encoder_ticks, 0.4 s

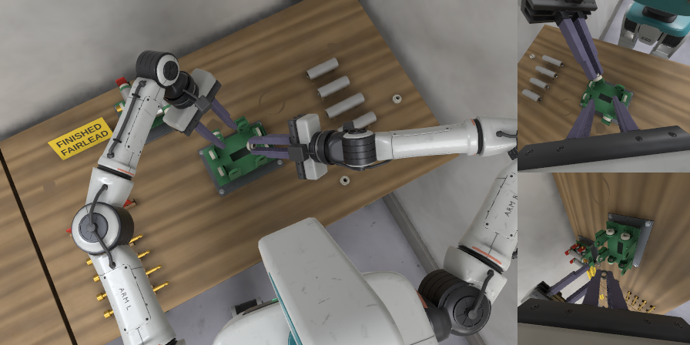R joints 108 50 -115 126 -117 28 -4, 473 -29 177, 45 65 -62, -84 7 -54, 14. L joints 93 12 -86 51 116 -97 -98, 524 31 170, -30 -33 -90, -65 76 -6, 42. Torso joints 379. Base. Camera 187 57 1128, 23 -7 -97, -32 -95 -1
3282,2622,745,3486,716,2364,1999,14,3107,2186,1075,2628,3363,946,932,42,379,0,0,2048

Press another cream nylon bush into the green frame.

3282,2623,747,3488,717,2366,2001,0,3075,2249,1119,2703,3433,982,1097,42,379,0,0,2048
